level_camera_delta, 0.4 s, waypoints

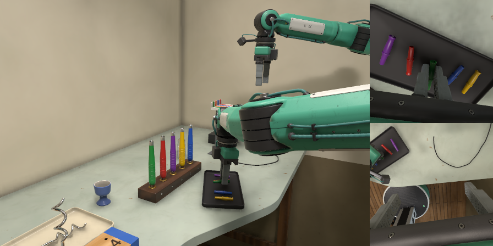R 285 94 1045, 0 100 0, 44 0 90, 110. L 133 404 870, -4 100 0, 14 0 -99, 10. Camera 1239, 0 24 97, 100 -1 0

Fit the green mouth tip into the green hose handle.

R500500500500500500500 L477401494531471497490
